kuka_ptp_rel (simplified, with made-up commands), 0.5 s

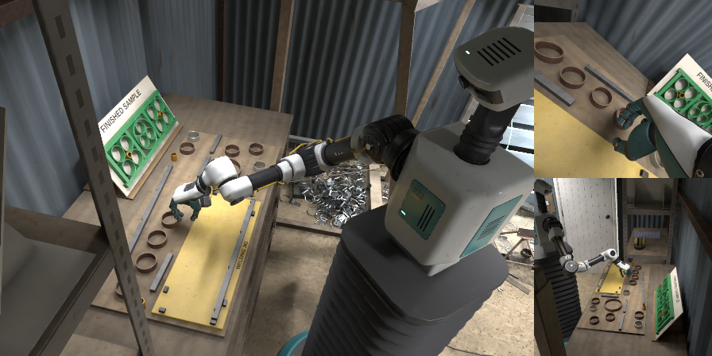R joints -5 45 106 17 -71 51, 424 -488 75, 1 -1 -100, 81 -59 1, 23, tips 15 28 124, 24 66 125, 6 66 125, -10 40 66, -21 40 59. Torso joints 442. Base. Camera 654 296 959, -41 -63 -66, -87 48 9

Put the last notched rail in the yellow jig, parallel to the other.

PTP_REL {A1 18.84, A2 -1.71, A3 -25.83, A4 6.88, A5 6.68, A6 -19.18}
GRIP(22.8)
